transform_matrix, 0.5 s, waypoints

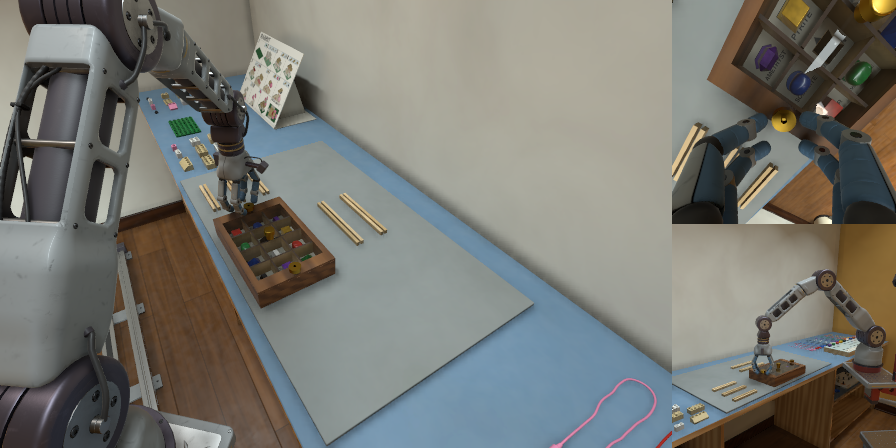R 914 66 841, -1 0 -100, -99 16 1, 35, tips 18 -25 146, 18 26 147, -18 25 146, -18 -24 146. Base. Camera 204 -323 1402, 76 15 -63, 19 -98 0
matrix: -0.157 -0.987 -0.009 0.914 -0.988 0.157 0.000 0.066 0.001 0.009 -1.000 0.841; gripper: 0.035; thumb: 0.018 -0.025 0.146; index: 0.018 0.026 0.147; middle: -0.018 0.025 0.146; ring: -0.018 -0.024 0.146
base: 0.000 0.000 0.000

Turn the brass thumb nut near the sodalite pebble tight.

matrix: -0.238 -0.971 -0.009 0.915 -0.971 0.238 0.001 0.066 0.001 0.009 -1.000 0.840; gripper: 0.020; thumb: 0.018 -0.019 0.146; index: 0.018 0.017 0.147; middle: -0.018 0.018 0.146; ring: -0.018 -0.018 0.146
